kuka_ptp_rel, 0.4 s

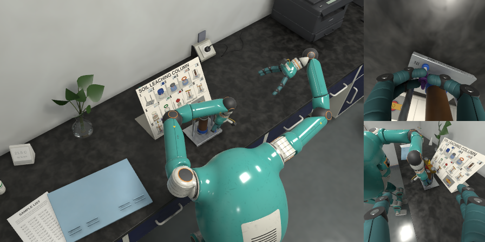R joints 46 85 25 83 137 -108 38, 417 -379 1145, 9 83 -55, 100 -8 4, 126, tips 0 -75 146, 12 74 147, -12 74 147. L joints 119 15 -78 85 -100 93 -141, 450 -131 874, 23 9 -97, -55 84 -6, 5, tips 0 13 129, 12 -4 130, -12 -13 131. Torso joints 398. Base. Camera -676 599 2467, 59 -28 -76, -40 -92 2

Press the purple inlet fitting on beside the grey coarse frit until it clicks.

L: PTP_REL {A1 -0.40, A2 -0.73, A3 -0.17, A4 -1.65, A5 1.00, A6 0.45, A7 -1.27}
L: GRIP(0.0)
